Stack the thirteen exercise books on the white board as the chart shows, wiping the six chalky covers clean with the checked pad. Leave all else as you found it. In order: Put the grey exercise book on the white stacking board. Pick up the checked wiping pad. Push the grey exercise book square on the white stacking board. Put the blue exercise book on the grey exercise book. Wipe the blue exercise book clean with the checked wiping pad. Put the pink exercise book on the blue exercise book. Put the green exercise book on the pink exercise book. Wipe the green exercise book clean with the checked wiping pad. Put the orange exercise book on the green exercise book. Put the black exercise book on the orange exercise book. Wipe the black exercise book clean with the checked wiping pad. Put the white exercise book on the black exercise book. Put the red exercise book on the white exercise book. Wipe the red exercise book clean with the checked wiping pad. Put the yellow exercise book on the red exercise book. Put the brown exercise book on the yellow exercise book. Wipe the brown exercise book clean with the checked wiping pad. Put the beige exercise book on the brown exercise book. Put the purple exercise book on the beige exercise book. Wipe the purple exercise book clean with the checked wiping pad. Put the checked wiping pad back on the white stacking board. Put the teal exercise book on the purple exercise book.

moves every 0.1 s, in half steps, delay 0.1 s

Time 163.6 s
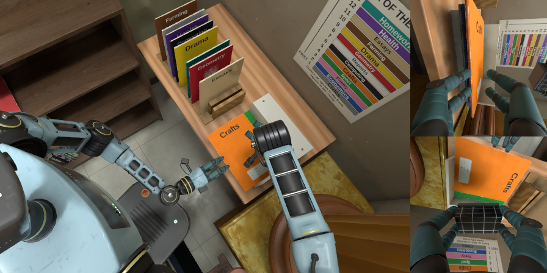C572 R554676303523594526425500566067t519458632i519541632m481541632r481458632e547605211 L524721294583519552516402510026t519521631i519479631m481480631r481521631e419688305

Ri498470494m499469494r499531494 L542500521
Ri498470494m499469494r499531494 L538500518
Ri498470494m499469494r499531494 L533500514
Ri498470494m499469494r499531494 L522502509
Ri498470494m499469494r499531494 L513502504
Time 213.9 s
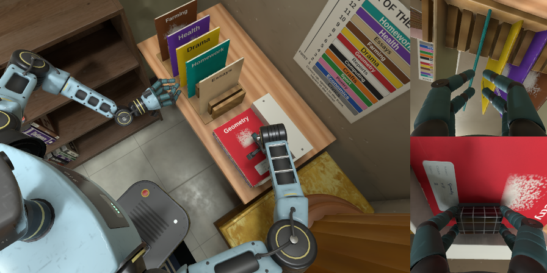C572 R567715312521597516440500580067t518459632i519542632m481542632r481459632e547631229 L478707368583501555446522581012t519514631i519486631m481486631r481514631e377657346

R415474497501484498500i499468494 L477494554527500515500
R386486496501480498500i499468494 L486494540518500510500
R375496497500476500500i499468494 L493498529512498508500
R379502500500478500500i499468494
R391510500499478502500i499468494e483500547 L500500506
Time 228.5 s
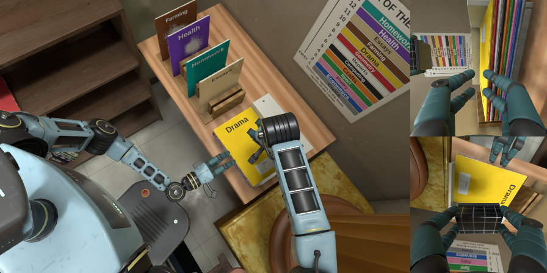C572 R555674303517597520425500566067t519459632i519542632m481542632r481459632e550615212 L528715298585507553493600498008t519513630i519488630m481489630r481513630e422686305

Ri499468494 L435486568529496515500t500503502r500504502e445488577
Ri499468494 L429492593536498519500e434478593
Ri499468494 L422500610541500523500i500496502m500496502e424470598
Ri499468494 L419502620543500524500e418460596
Ri499468494 L417500621543500524500e415452591
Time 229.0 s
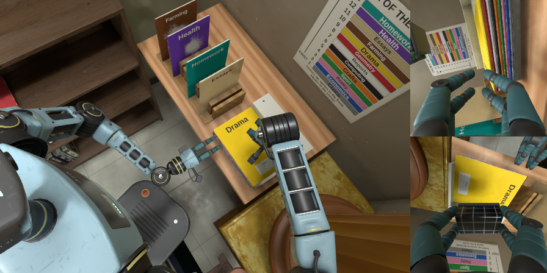C572 R554674303517596520425500566067t519459632i519542632m481542632r481459632e550615212 L514713314583506555481596519012t519514631i519486631m481486631r481514631e411684319

L417498621543502524500e416446583
L417496621543502524500e416442577
L419492621543500524500e417438566
L419490621541500523500e420436557
L419490621540500525500e423434547
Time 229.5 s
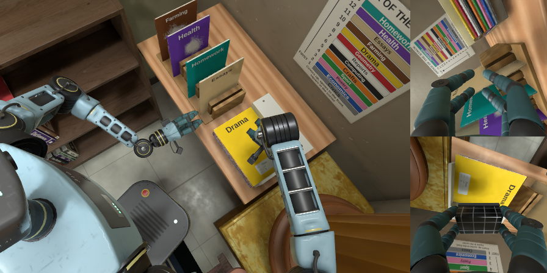C572 R554674303517596520425500566067t519459632i519542632m481542632r481459632e550615212 L497712339583504555466582546013t519514631i519485631m481485631r481514631e394674336

L417490619540500525500e425434540
L417490621540500525500e430436531
L417490619541500523500e437440522
L419488621541500523500e443444516
L417490619540500525500e450448512
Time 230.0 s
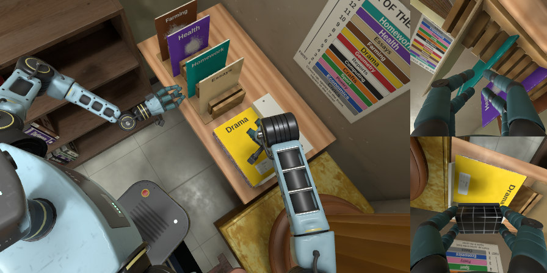C572 R554673303517596520425500566067t519459632i519542632m481542632r481459632e550615212 L481710364583502555454559566013t519514631i519486631m481485631r481514631e378661343

L417488621540500525500
L417488619540500525500
L417490619539500524500
L420490616539500523500
L424490611537500522500
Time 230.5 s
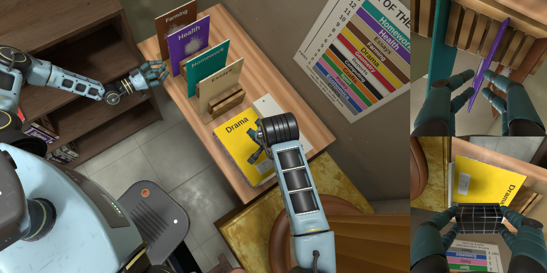C572 R554674303518596520425500566067t519459632i519542632m481542632r481459632e550615212 L463707392583501555447527580013t519514631i519486631m481485631r481514631e366650345

L436490600533498521500
L453494584528498517500
L472496565521498513500
L487496542514500509500
L495498524508500507500
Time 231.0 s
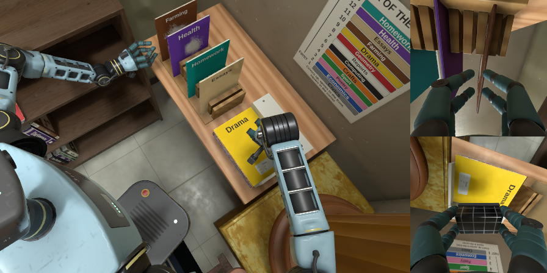C572 R554674303518596520425500566067t519459632i519542632m481542632r481459632e550615212 L453706408583499555445506583013t519514631i519486631m481485631r481514631e365648345

L499498510
hold
hold
hold
L522500505507490504500
L543500515514484509500e555524511
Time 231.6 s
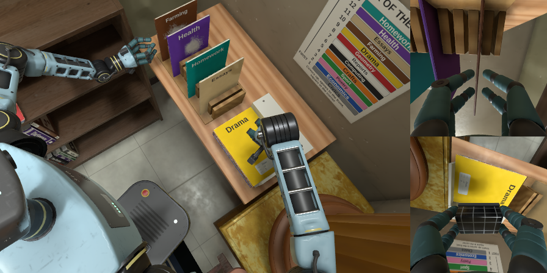C572 R554674303518596520425500566067t519459632i519542632m481542632r481459632e550615212 L453706411584500555445503583013t519514631i519486631m481485631r481514631e366648345

L554500521512484508500
L550498520t500494500i500505500m500505500r500496500
L535498515503496503500
L520498508t500494500i500505500m500505500r500496500
Lt500494500i500505500m500505500r500496500
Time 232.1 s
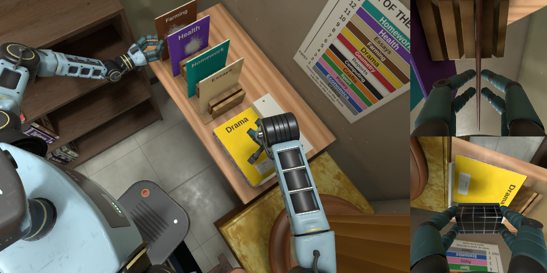C572 R554674303517596520425500566067t519459632i519542632m481542632r481459632e550615212 L462706416579499561439496579006t519510631i519488631m481488631r481512631e374651347

Lt500500499i500501500m500501500r500496500
L504498495t500495498i500506498m500506498r500495498
Lt500487493i500520490m500519490r500483491
Lt500479488i500530481m500530481r500472482
Lt500477486i500533477m500532478r500469479
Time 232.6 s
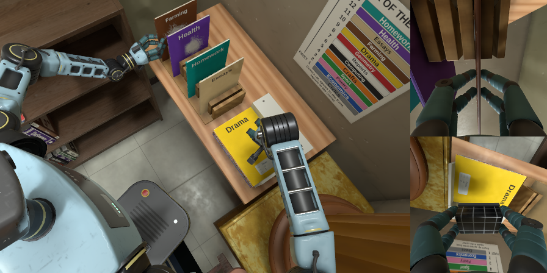C572 R554673303518596520425500566067t519459632i519542632m481542632r481459632e550615212 L463706417579500561439495579001t519508631i519490631m481491631r481509631e375652347

L491494489498500499500t500478487i500532478m500531479
L479492481
L458488468497500497500
Rt499518498r501531494 L437484453497500497500
Rr501531494 L416484441497502497500
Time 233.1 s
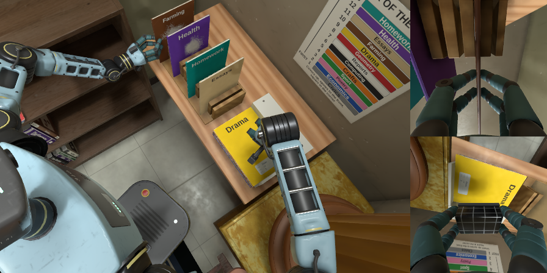C572 R554674303517597520425500566067t519459632i519542632m481542632r481459632e550615212 L458705413579500561439497579000t519507630i519491631m481492630r481508630e369649346

Rr501531494 L398484429497502497500
L388488423
L383490418499504496500
L384490416
L389490413499504496500
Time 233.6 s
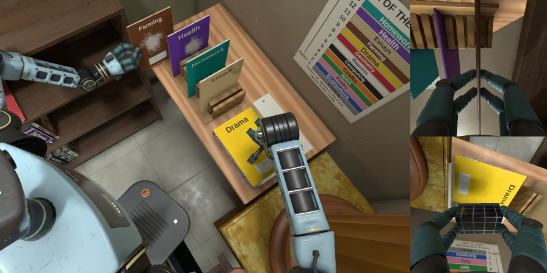C572 R554674303517596520425500566067t518459632i519542632m481542632r481459632e550615212 L436703399580501560440500580000t519507630i519491631m481492630r481508630e351641339

L407490407494504494500
L433492398488506490500
L480494389482506484500
L521498383477506480500
L554500380472506477500
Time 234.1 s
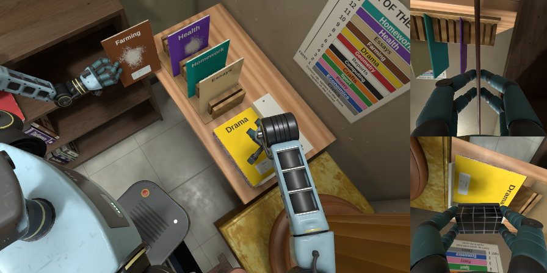C572 R554673303518596520425500566067t518459632i519542632m481542632r481459632e550615212 L424701382581501558442509581000t519507630i519491631m481492630r481508630e343634333

L571500378470508476500
L578500377468508475500
L578500375468508475500e538544526
L580498376467508477500
L579498378467508477500
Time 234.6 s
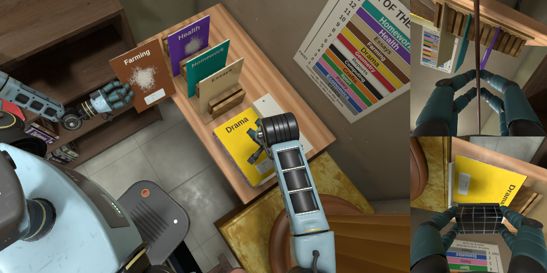C572 R554674303518596520425500566067t518459632i519542632m481542632r481459632e550615212 L439701355584500555449539577000t519507630i519491631m481492630r481508630e348641336

L579500378467508477500
L579500378465506477500
L579500378465506479500
L579498378465508479500
L579500378467508479500t500480489e580578499
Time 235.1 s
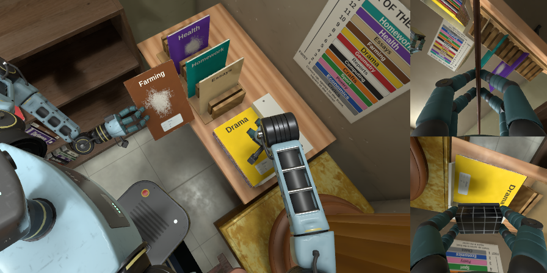C572 R554674303518596520425500566067t518459632i519542632m481542632r481459632e550615212 L456701331586500551460563566000t519507630i519491631m481492631r481508630e360656339

L579500378467508479500e584578492
L580500376467508479500e587578483
L579500378464508481500e585578470
L580500376464506481500e583574461
Ri499468494 L579500378464506481500e584568453
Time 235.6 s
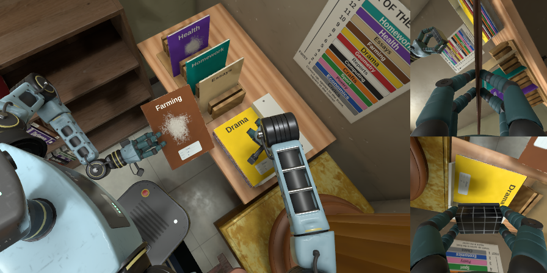C572 R554674303518596520425500566067t518459632i519542632m481542632r481459632e550615212 L470701310588500548472581552000t519507630i519491631m481492631r481508630e375671336

Ri499468494 L587500387464506481500e586562445
Ri499468494 L598500398462504480500e587552441
Ri499468494 L613500426462502480500e589540444
Ri499468494 L625500455462498480500e589528450
Ri499468494 L633500489466494481500e585514461
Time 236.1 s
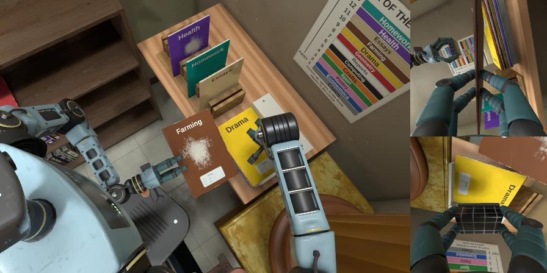C572 R554673303518596520425500566067t518459632i519542632m481542632r481459632e550615212 L490701290588500547485594529000t519507630i519491631m481492631r481507630e394685322

Ri499468494 L635500517468490482500e581502468
Rt501518498i499468494 L629500536472488483500e577494475
Ri499468494 L621500542475488486500e571488480
Ri499468494 L605502541479490487500i500533477m500532478
Ri499468494 L586502535484492491500
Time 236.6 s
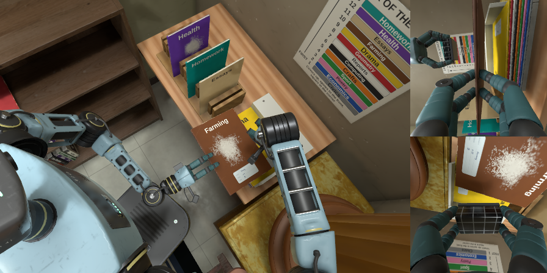C572 R554674303518596520425500566067t519459632i519542632m481542632r481459632e550615212 L516701294584500554496600508000t519507630i519491631m481492631r481507630e412687312

Ri499468494 L561502525488496492500
Ri499468494 L541500517493498496500
Ri499468494 L522502509
Ri499468494
Ri499468494 L502502501500500500500
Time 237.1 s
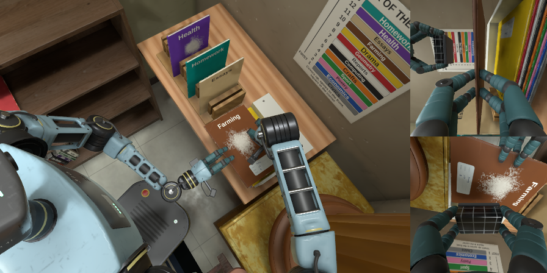C572 R554674303518596520425500566067t519459632i519542632m481542632r481459632e549615212 L527701299583500556500600500000t519507630i519491631m481492631r481507630e420686308

Ri499468494
Ri499468494
Ri499468494
Ri499468494 L503508497
Ri499468494 L508520494500500500500
L515538492499500502500
L519558491496500505500
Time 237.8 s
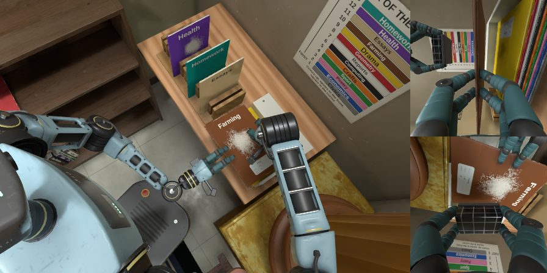C572 R554674303518596520425500566067t519459632i519542632m481542632r481459632e550615212 L527702299583501556499600500000t519507630i519491631m481492631r481507630e421686308

L519570493496500507500
L514574494496500507500
L509566497496502505500
L506552495t499481490i500533476r500471481
L504538495497504503500t500490496i500519490m500518491r500484492
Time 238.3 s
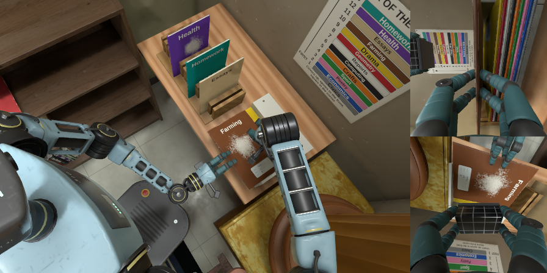C572 R554674303518596520425500566067t519459632i519542632m481542632r481459632e549615212 L531716298582505556496600497000t519507630i519491631m481492631r481507630e424686301

L502522494t500499500i500499500m500499500r500499500
Lt500502500i500498500m500497500r500502500
Lt500504499i500496500m500496500r500504499
Lt500508500i500494500m500494500r500508500
Lt500509500i500494500m500494500r500508500
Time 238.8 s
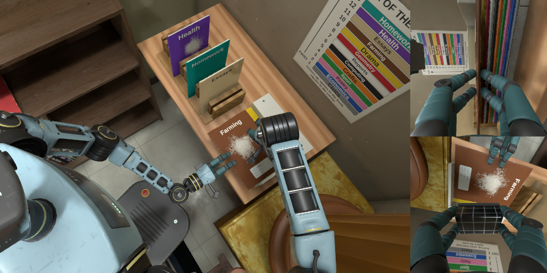C572 R554674303518596520425500566067t519459632i519542632m481542632r481459632e550615212 L531719298583506555495600496005t519510631i519488631m481488631r481510630e424686300

Lt500506500i500496500r500505501
Lt500502500m500498500
L488502490e496498513
L465502472e481506515
L454492467
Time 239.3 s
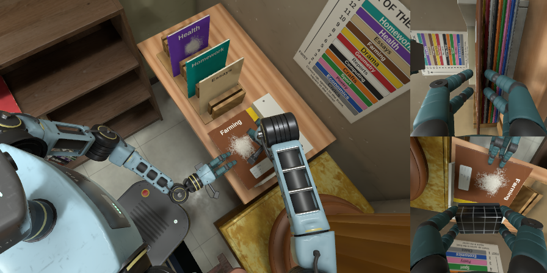C572 R554674303518596520425500566067t519459632i519542632m481542632r481459632e549615212 L530719297583507555495600496018t519517631i519483631m481483631r481517631e423687301

L460474475500504500500
L487466496502506501500
L521474515
L543486524
L547496523
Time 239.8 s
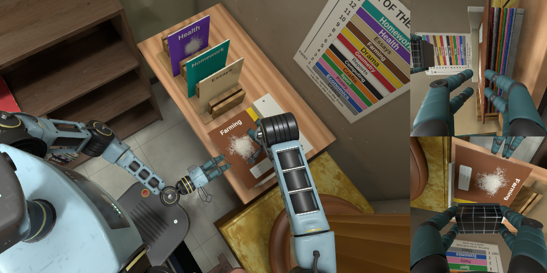C572 R554673303518596520425500566067t519459632i519542632m481542632r481459632e550615212 L525715295585507553494600496018t519517631i519483631m481483631r481517631e420687305

L537500516
L522502509
hold
hold
Lr500501501
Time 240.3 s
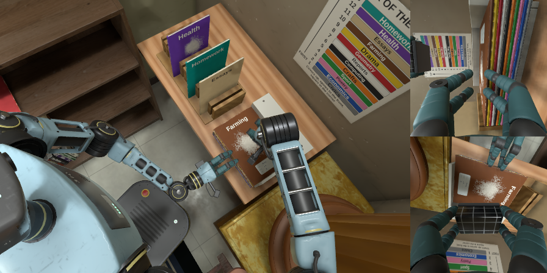C572 R554673303518596520425500566067t519459632i519542632m481542632r481459632e549615212 L532715298585507553494600497018t519517631i519483631m481483631r481516630e424686304

hold
Lr500502502
L506500500
R501504496 L504500499
R496510499 L497500495r500503502
R491520501 L488498490i500501500r500502501
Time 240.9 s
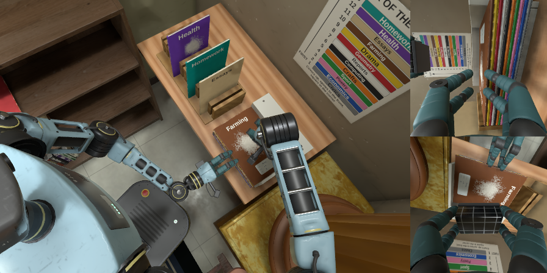C572 R554674303518596520425500566067t519459632i519542632m481542632r481459632e549615213 L531715298584507553494600496018t519517631i519483631m481483631r481516631e424686304

R479538506 L473492492504500501500t500496499i500507498m500507498r500494498
R467556511e495508549 L458486502508498502500t500491497i500515494m500515494r500485494
R455576517 L446480525517496507500t500486494i500522490m500522490r500478490e458500556
R447592521 L438480552524496511500t500500501i500501500m500500501r500499500e449492572
R442602526502500501500 L431482581533498516500t500506503i500490504m500491504r500508504e437482589
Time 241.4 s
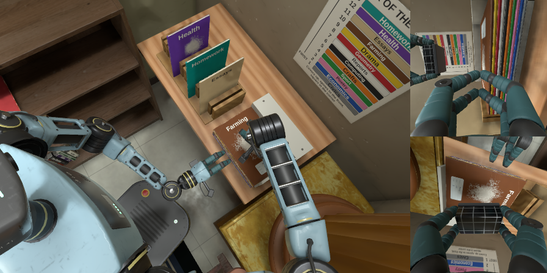C572 R548685307518597519425501566067t519459632i519542632m481542632r481459632e549617218 L524712301584506554490599503000t519509628i519496627m481494627r481507627e417687310

R441606528t499518498r501531494 L425488602539500523500e424472598
R440608525r501531494 L422490612543500524500t500503501e419464601
R445606523r501531494 L425490609544500526500e421458593
R458598514 L436492591545500524500e435458576
R476582503 L451494571544502526500
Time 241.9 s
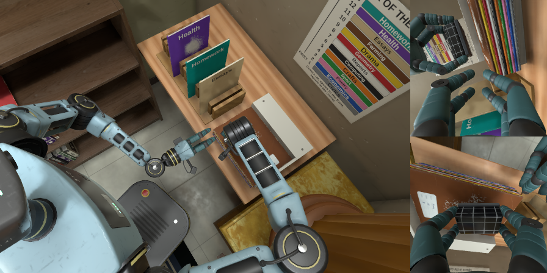C572 R536707313517596520425500566067t518459632i519542632m481542632r481459632e547625230 L509709322583505555474592530013t519515631i519486631m481486631r481514631e403681328

R504556474 L466496548546502527500
R532530445 L477496535546502527500
R554512420502502501500 L482496526546500527500
R569510410500504500500 L485498522544500526500
R578510436498508499500 L487498523544500526500
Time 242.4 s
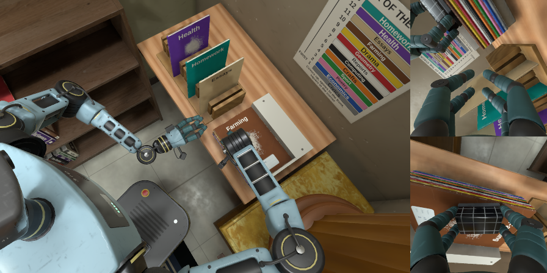C572 R540712306518596521425499566067t518459632i519542632m481542632r481459631e549628225 L503708330583503555461574555013t519515631i519486631m481486631r481514631e398676333

R585510474498514499500 L487498523544500526500
R599510520498522499500e490510547 L484498524544500526500e488472526
R611510549500528500500e483514581 L484498524544500528500
R611510561500530500500 L486498525544500528500
R599506560500528500500 L487498523544500528500
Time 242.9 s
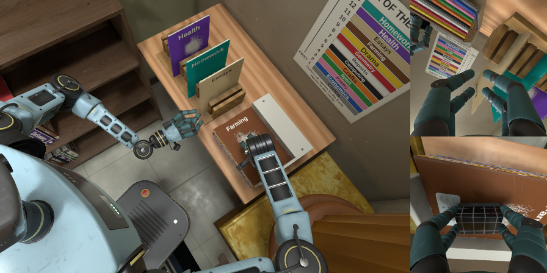C572 R558712306520596518433500574067t518459632i519542632m481542632r481459631e549628221 L499707335583501556450545574013t519515631i519486631m481486631r481514631e396673337

R557490539500516500500 L487498523544500526500
R511472518500504500500 L486498525542500526500
R457470504501492498500 L488496532537500522500
R415472497501484498500 L487496536532500518500
R384486496501480498500 L490498532523500513500
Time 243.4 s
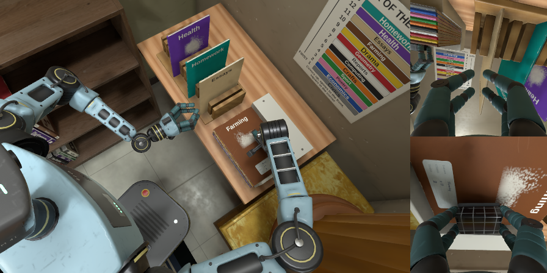C572 R563709313521596517438500579067t518459632i519542632m481542632r481459631e548629228 L497707342583500556445513582013t519515631i519485631m481485631r481514631e394669340

R375496499500476500500i499468495m500468495r501531495 L496500528514500509500
R379504500500478500500i499468495 L499500516
R392512498499478502500i499468495 L502500507503500503500e503488505
R420526496499484502500t501518498i499469494
R451538497i499468494
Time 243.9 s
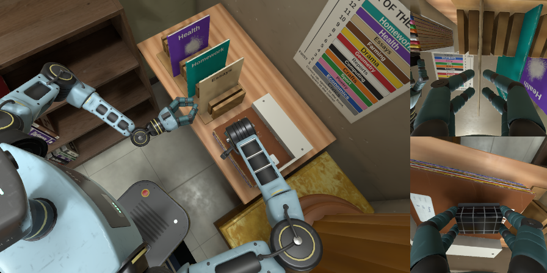C572 R540709314519596520427500568067t518459632i519542632m481542632r481459632e547627230 L496707347583500556444503583013t519515631i519485631m481486631r481514631e392667342

R495534509500500500500i499468494
R532520525502510501500i499468494
R570510545500520500500i499469494
R597510559499526502500i499468494
R606510562500528500500i499468494
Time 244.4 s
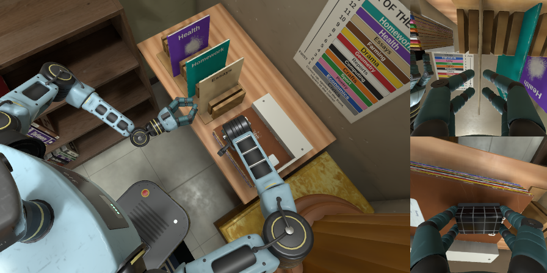C572 R541712318519596519430500571067t519459632i519542632m481542632r481459632e546629234 L496706346583500556444503583013t519515631i519485631m481485631r481514631e393666342

R604510551500526500500i499468494
R592510514500520500500i499468494 L503502499
R584510473500514500500i499468494e491512514
R579510434i499468494
R573504414i499468494
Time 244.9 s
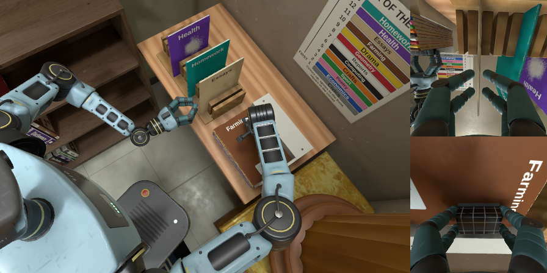C572 R561712323521596516441500580067t519459632i519542632m481542632r481459632e543632239 L496707347583500556444503583013t519515631i519485631m481485631r481514631e393666342

R548472425500500500500
R521434446500496500500
R492394464500490500500
R472374468500486500500
R457368462500480500500
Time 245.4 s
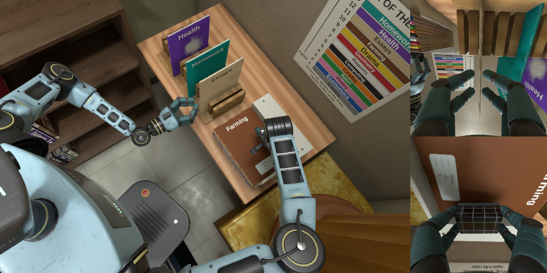C572 R566702313521596517439500579067t519459632i519542632m481542632r481459632e548627228 L497707347583500556444503583013t519515631i519485631m481485631r481514631e392666342

R453372454500478500500
R454382452500476500500e501452471
R456396453497478501500e498456474
R466420462497482501500
R475444473
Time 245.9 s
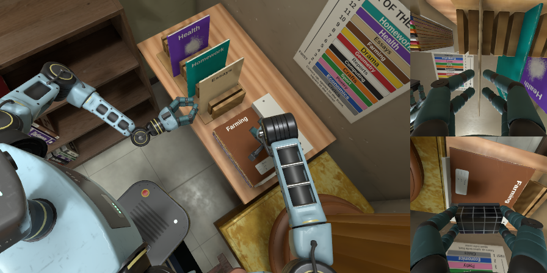C572 R556677305519596520427500568067t519459632i519542632m481542632r481459632e549615214 L496706347583500556444503583013t519515631i519485631m481485631r481514631e392666342

R486468483500494500500
hold
hold
hold
hold
hold
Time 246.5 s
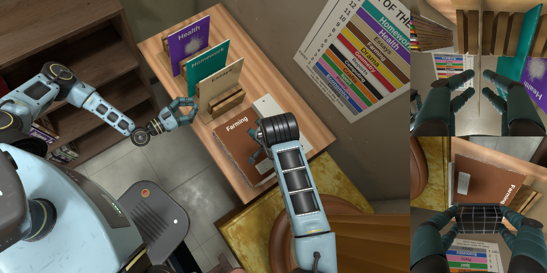C572 R554672303518596521425500566067t519459632i519542632m481542632r481459632e549614212 L496707347583500556444503583013t519515631i519485631m481485631r481514631e392666342

L519500508500496500500
L538500520500492500500
L551500526
L547500525t500496500i500504500m500505500r500495500
L532500518
L520498510t500495500i500504500m500505500r500494500
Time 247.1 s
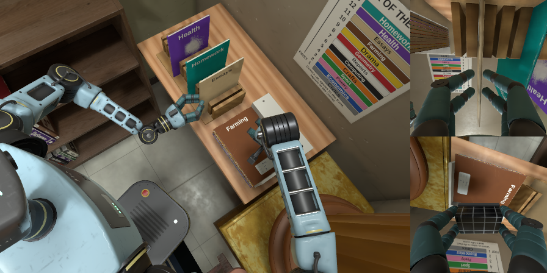C572 R554672303518596520425500566067t519459632i519542632m481542632r481459632e549614212 L503707351581500558442503581012t519514631i519486631m481486631r481514631e397667341

Lt500495500i500504500m500502500r500494500
L504500499t500495500i500504500m500499500r500494500
Lt500501500i500502501r500500499
Lt500493496i500512494m500515493r500487493
L503500499t500484491i500524486m500528485r500476485
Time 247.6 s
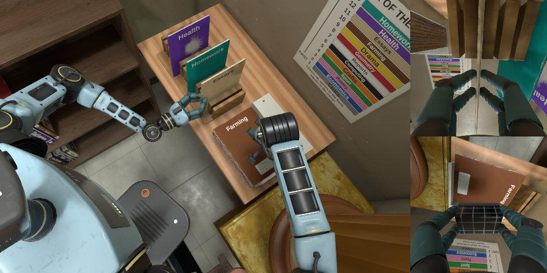C572 R554672303518596521425500566067t519459632i519542632m481542632r481459632e549614212 L505706352581500558442503581003t519510631i519490632m481488631r481508632e399667341

L501500498502500501500t500478487i500532478m500534478r500468478
L490496491i500530479
L479494481m500532479e487490507
L458490468t500480489
L439486454
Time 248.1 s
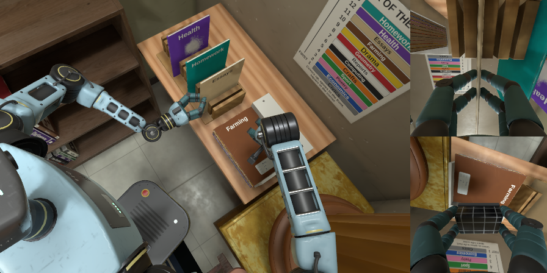C572 R554672304518596520425500566067t519459632i519542632m481542632r481459632e549614212 L503706351581500558442502581000t519508630i519492630m481491630r481507631e397666342

L416486441502502501500
L400488430
L388490422e424490502
L385490418501502498500e425488498
L384490416501504498500e428488495
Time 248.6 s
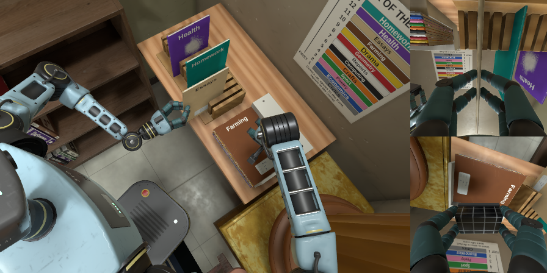C572 R554672303518596520425500566067t519459632i519542632m481542632r481459632e549614212 L488704341582501558442502582000t519508630i519492630m481491630r481507631e386666342

L388490415499504496500e430490491
L404492416494504492500e443496487
L427492417487504488500e460504486
L463496422477504480500e486514485
L495498427470506476500
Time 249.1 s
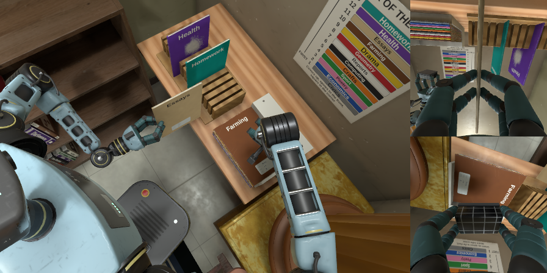C572 R554672303518596521425500566067t519459632i519542632m481542632r481459632e549614212 L466702325583501556444506583000t519508630i519492630m481491630r481507631e374665340

L519498433462506474500
L530500438460506473500
L535500440460506473500
L537500442460506473500
L537500442460506475500
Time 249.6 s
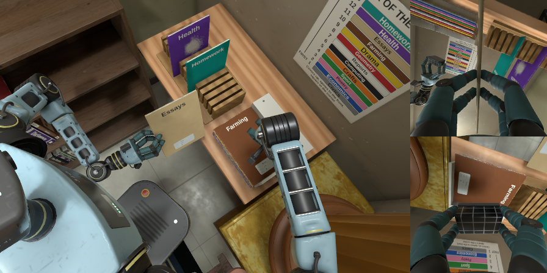C572 R554672303518596520425500566067t519459632i519542632m481542632r481459632e549614212 L469702311585500552452539579000t519508630i519492630m481491630r481507631e380674334

L537500442458506474500e531522487
L537500442458506474500e532520485
L537500442458506474500e532520485
Rr501531494 L537500442458508474500
Rm501468494r501531494 L537500442459508477500
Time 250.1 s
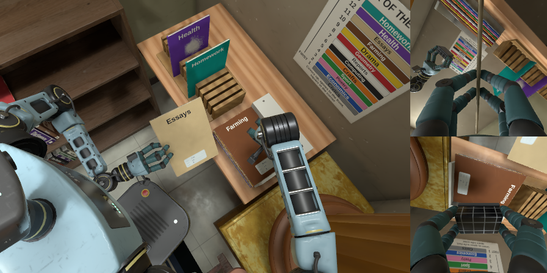C572 R554672303518596520425500566067t519459632i519542632m481542632r481459632e549614212 L477701300587500549464568564000t519508630i519492630m481491630r481507631e387680329

Rm501468494r501531494 L537500442459506477500
Rm501468494r501531494 L539500443457506476500
Rt499518498m501468494r501531494 L547500450457504476500
Rm501468494r501531494 L559500459457504476500
Rm501468494r501531494 L579500476459500477500e550510482
